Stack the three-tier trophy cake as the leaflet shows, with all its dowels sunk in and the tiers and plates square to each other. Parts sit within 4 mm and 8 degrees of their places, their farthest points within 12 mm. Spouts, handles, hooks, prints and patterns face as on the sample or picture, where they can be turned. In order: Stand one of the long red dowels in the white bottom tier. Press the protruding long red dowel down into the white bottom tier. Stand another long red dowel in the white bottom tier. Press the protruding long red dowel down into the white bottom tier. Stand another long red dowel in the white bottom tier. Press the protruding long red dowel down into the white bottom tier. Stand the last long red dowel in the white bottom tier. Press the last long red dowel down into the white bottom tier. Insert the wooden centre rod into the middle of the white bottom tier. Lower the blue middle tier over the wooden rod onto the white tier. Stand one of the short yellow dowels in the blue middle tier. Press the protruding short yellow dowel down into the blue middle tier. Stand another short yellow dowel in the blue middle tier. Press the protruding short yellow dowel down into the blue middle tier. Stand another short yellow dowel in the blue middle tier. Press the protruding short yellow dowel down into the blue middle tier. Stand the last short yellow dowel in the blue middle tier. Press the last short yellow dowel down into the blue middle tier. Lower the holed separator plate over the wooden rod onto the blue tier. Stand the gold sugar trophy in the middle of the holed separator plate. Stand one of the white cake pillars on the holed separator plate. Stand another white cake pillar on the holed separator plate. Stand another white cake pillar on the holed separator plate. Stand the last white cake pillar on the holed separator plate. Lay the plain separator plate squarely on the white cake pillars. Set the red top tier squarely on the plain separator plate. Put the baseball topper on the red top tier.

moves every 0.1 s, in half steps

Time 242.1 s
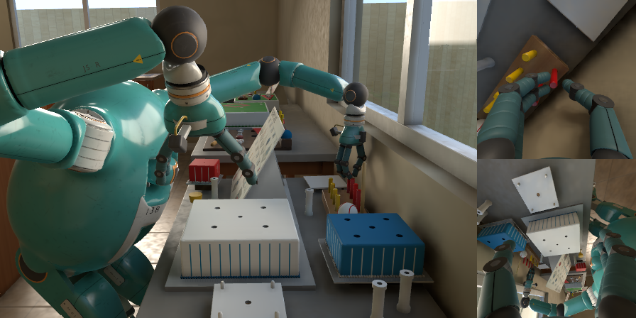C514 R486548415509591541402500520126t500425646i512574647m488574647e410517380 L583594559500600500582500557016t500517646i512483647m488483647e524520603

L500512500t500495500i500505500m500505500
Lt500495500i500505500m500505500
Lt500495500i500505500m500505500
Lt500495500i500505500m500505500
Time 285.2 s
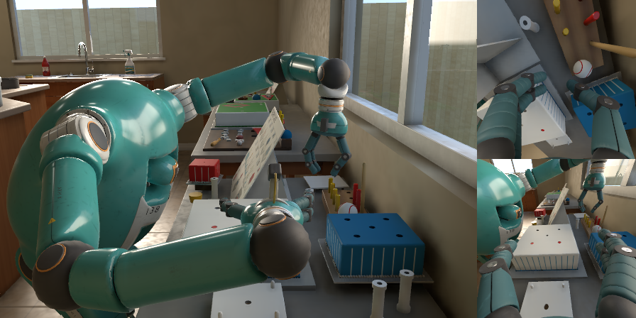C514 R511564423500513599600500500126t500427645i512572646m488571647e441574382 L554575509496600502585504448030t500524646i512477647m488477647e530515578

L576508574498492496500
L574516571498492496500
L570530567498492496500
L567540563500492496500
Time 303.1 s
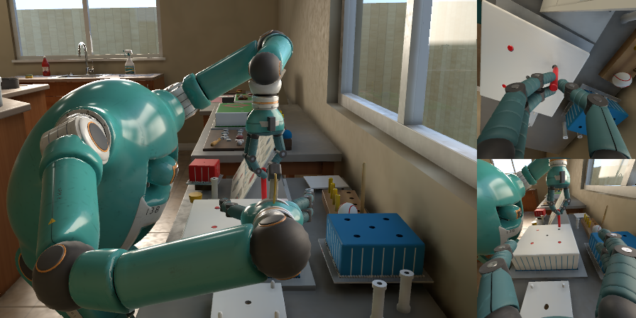C514 R511564423500513599600500500126t500427645i512572646m488571647e441574382 L513571490500600499594500534000t500509645i512491646m488493646e525501564

L500514500
L500510500500500502500e500500498
L498510500
L500512498
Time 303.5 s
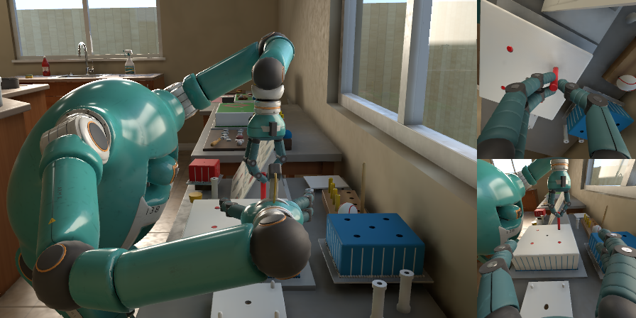C514 R511564423500513599600500500126t500427645i512572646m488571647e441574382 L513573490498600499594502534000t500509645i512491646m488493646e525502564

L500516500
L500516500
L500522500
L500526500
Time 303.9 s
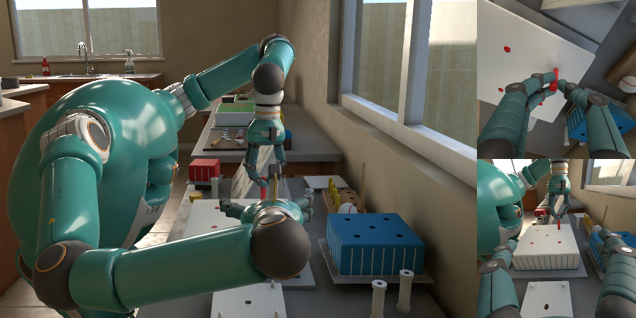C514 R511564423500513599600500500126t500427645i512572646m488571647e441574382 L513577489498600499594502534000t500509644i512491646m488493645e526504563

L502526502
L502524502
L500516500
hold
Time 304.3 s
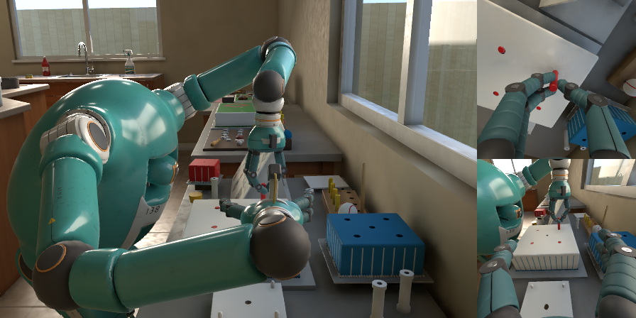C514 R511564423500513599600500500126t500427645i512572646m488571647e441574382 L513580490498600499594503534000t500508644i512491646m488493645e527505563

hold
hold
L500508502t500495498i500505498m500503499
L500510502t500503500i500497500m500495501
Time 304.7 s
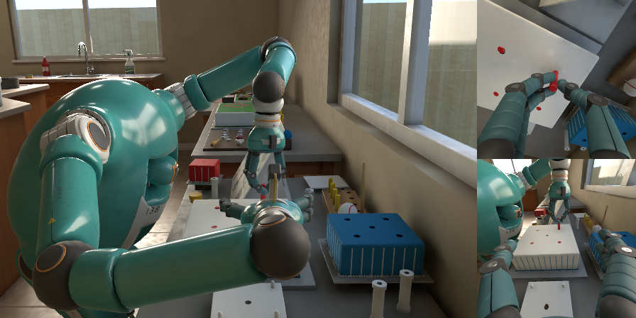C514 R511564423500513599600500500126t500427645i512572646m488571647e441574382 L513581490498600499594503534000t500509644i512491646m488493645e527505563

L500512500t500512501i500489500m500487501
L500508500t500515501i500487500m500485501
L500490500t500513501i500487501m500486501
L500470500i500493500m500493500
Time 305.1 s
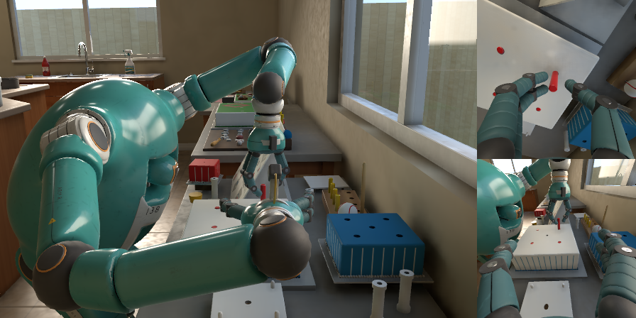C514 R511564423500513599600500500126t500427645i512572646m488571647e441574382 L513580490498600499594503534028t500523646i512478647m488478647e527506563

L496454500m500497500
L490448497500500504500
L477462491497500512500i500501500
L467484488494500515500
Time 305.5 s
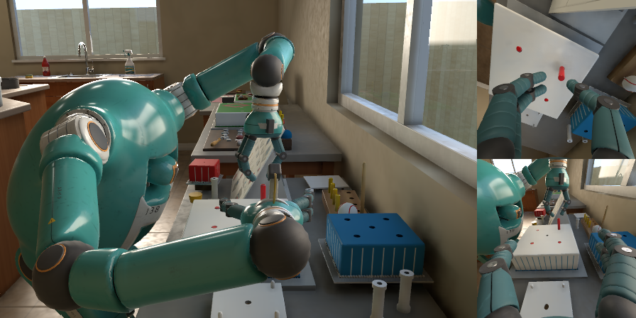C514 R511564423500513599600500500126t500427645i512572646m488571647e441574382 L510571488492600497594508534031t500525646i512477646m488477646e525502564

L475504491495500511500
L488516497
L496520500
L500520500
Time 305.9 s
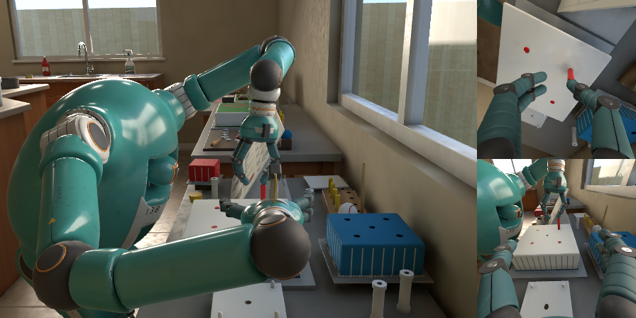C514 R511564423500513599600500500126t500427645i512572646m488571647e441574382 L507574487489599496593512533030t500524645i512477646m488477646e526504564

L502522500
L502530502
L500536502e503508494
L500540500
